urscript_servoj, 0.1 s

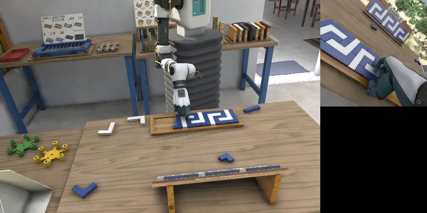R joints 1 9 103 -4 -71 23, 438 -307 843, -5 2 -100, 93 -35 -5, 16, tips 18 25 107, 18 69 109, 7 44 68, -10 40 59, -21 40 53. Torso joints 423. Base. Camera 1357 -795 1536, -80 31 -52, 41 91 -8
servoj([0.0113, 0.1533, 1.7914, -0.0735, -1.2466, 0.4056])
rq_move(212)
set_thumb([0.018, 0.025, 0.107])
set_index([0.018, 0.069, 0.109])
set_middle([0.007, 0.044, 0.068])
set_ring([-0.010, 0.040, 0.059])
set_little([-0.021, 0.040, 0.053])
set_torso([0.423])
set_base([0.000, 0.000, 0.0000])

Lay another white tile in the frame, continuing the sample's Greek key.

servoj([0.0117, 0.1541, 1.7966, -0.0726, -1.2527, 0.4052])
set_index([0.017, 0.069, 0.108])
set_middle([0.007, 0.044, 0.073])
set_ring([-0.010, 0.041, 0.062])
set_little([-0.021, 0.040, 0.055])
